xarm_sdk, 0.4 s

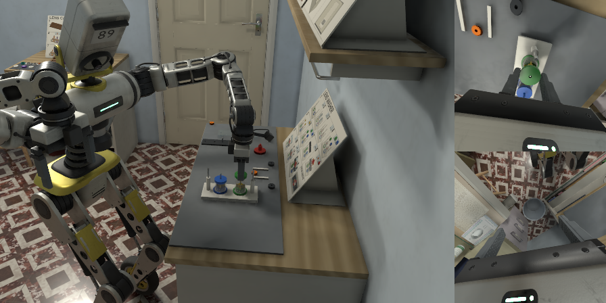R 278 -292 1080, 0 0 -100, 0 100 0, 110. L 467 196 860, 0 0 -100, 41 -91 0, 40. Base. Camera 922 -746 1539, -41 76 -50, 87 49 2
right.set_servo_cartesian([277.7, -292.3, 1079.6, -180.0, 0.0, 179.9])
right.set_gripper_position(850)
left.set_servo_cartesian([466.8, 196.3, 860.2, -179.8, 0.1, 24.3])
left.set_gripper_position(311)
base.move(0.0, 0.0, 0.0)

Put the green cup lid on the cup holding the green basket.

left.set_servo_cartesian([466.9, 196.2, 849.7, -179.9, 0.1, 24.3])
left.set_gripper_position(217)
